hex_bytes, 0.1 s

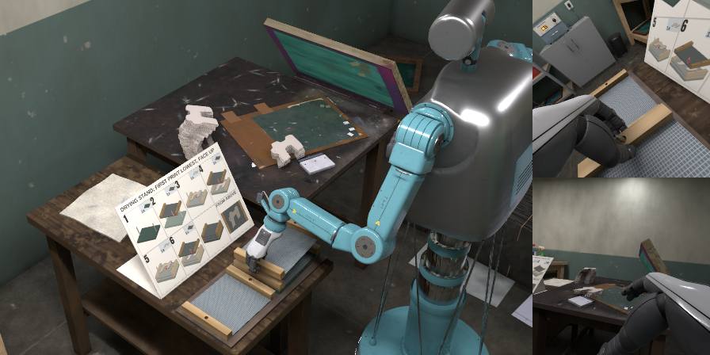R 567 1301 1980, -70 67 -23, -62 -41 67, 96, tips 15 -12 123, 21 106 124, 4 106 125. L -13 1417 1468, 1 97 24, 59 -20 78, 17, tips 16 -30 124, 21 -62 125, 4 -63 125. Base. Camera 1500, 0 60 80, 100 -1 0

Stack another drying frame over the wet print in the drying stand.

8008008008008008000008008008008008008008008008007FB7FA81980D7FF7FFFB57F98848328047AE8217FB7D280E800800800
